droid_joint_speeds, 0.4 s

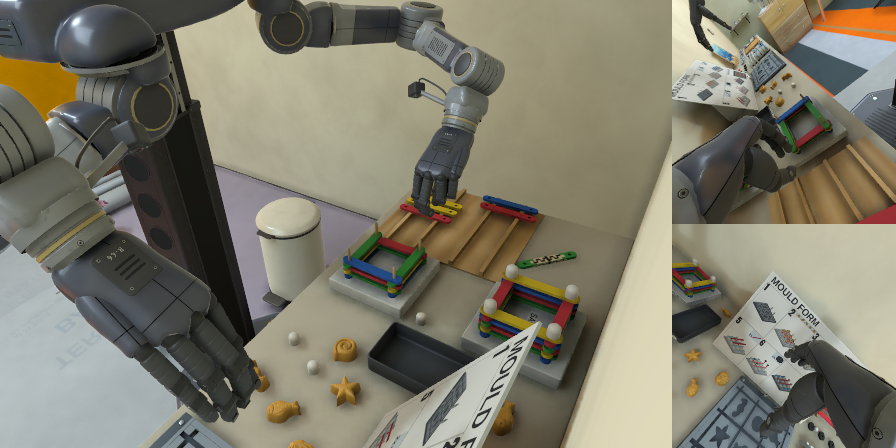R joints 99 74 -54 103 82 -91 -3, 371 -473 1053, 0 0 -100, 100 0 0, 96, tips 15 -12 123, 21 106 124, 4 106 125, -13 107 122, -28 104 102. L joints 39 81 -92 88 112 -67 -59, 441 59 906, 0 0 -100, 21 98 0, 19, tips 15 -30 125, 23 -64 125, 6 -64 125, -10 -40 66, -22 -39 60. Torso joints 547. Base. Camera 629 -660 1397, -38 72 -58, 90 43 -7

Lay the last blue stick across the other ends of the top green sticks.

[0.00, 0.00, 0.00, 0.00, 0.00, 0.00, 0.00, 0.00, 0.000, 0.000, 0.000, 0.000, 0.000, 0.000, 0.000, 0.000, 0.000, 0.000, 0.000, 0.000, 0.000, 0.000, 0.000, 0.23, -0.07, 0.03, -0.49, 0.12, -0.32, -0.63, 0.80, 0.000, 0.000, 0.000, 0.000, 0.000, 0.000, 0.000, 0.000, 0.000, 0.000, 0.000, 0.000, 0.000, 0.000, 0.000, -0.002, 0.000, 0.000, 0.000]
